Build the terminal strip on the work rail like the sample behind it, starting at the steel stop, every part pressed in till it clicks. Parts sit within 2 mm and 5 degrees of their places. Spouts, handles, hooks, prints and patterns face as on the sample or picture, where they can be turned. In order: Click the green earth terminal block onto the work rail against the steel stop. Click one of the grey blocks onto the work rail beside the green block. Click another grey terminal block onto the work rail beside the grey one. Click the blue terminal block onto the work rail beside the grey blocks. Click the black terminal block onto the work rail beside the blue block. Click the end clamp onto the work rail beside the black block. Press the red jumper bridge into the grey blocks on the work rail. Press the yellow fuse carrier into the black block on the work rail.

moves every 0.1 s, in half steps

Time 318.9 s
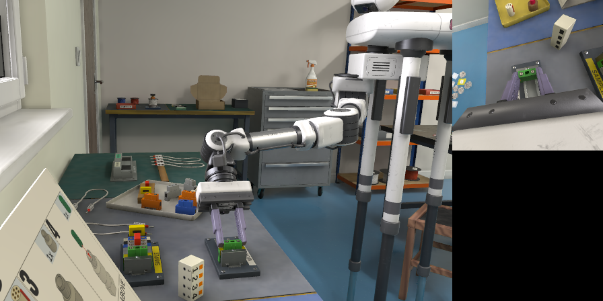C513 R507589435518566427403501477034e577540518

hold
R500502500501500502500
hold
hold
hold
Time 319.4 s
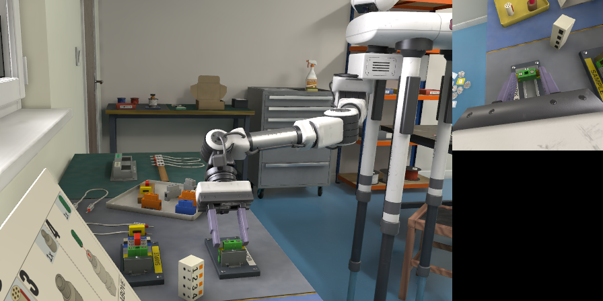C513 R506589435517566427403501478046e577540518

R499484508
R494466519500504500503
R486450532500514500500
R482452543500524500500
R478470548500532500500
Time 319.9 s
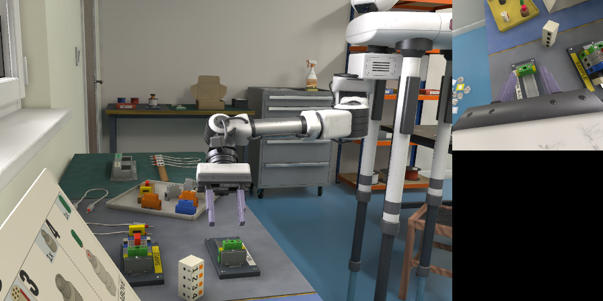C513 R503580442509566426401501489049e582536516

R476488545500538500500
R475498543500540500500
R476500545500540500500
R476500545498540501500
R476500545498540501500
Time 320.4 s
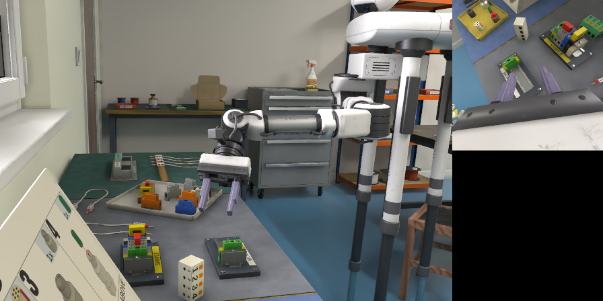C513 R497579454482566427403501524049e595535513

R476500545500540500500
R477500547500540500500
R477500547500540500500
R477500547500540500500
R477498547500540500500
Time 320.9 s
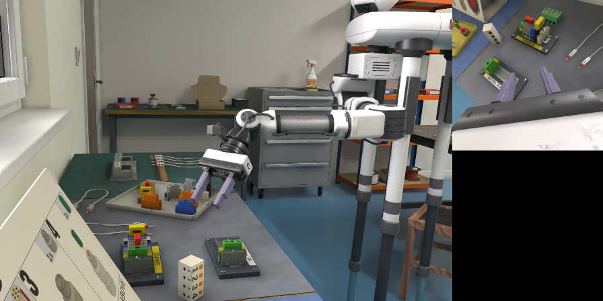C513 R491580466458566438417501556049e604535512

R477498549500542500500
R477500549500542500500e526492498
R478500548500540500500
R479500550500540500500
R478500551500540500500
